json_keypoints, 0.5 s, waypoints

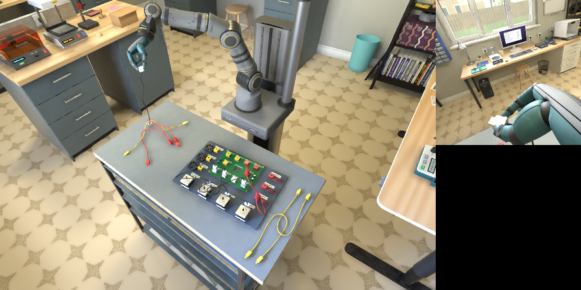R 510 -197 1251, 41 68 -60, 76 -62 -18, 6, tips 13 25 104, 13 50 105, 6 38 52. Base. Camera 1007 602 1758, -51 -45 -73, -62 78 -5
{"arm": {"points": [460.8, -279.0, 1323.3, 500.2, -189.0, 1253.2, 519.9, -204.9, 1248.5], "thumb": [12.7, 25.5, 104.2], "index": [13.3, 50.0, 105.3], "middle": [5.9, 37.7, 52.4]}, "base": [0.0, 0.0, 0.000]}

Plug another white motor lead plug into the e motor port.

{"arm": {"points": [471.0, -248.6, 1358.2, 512.7, -160.2, 1287.8, 528.0, -172.6, 1284.2], "thumb": [15.1, 43.8, 97.9], "index": [16.8, 30.8, 97.2], "middle": [5.8, 37.3, 53.1]}}
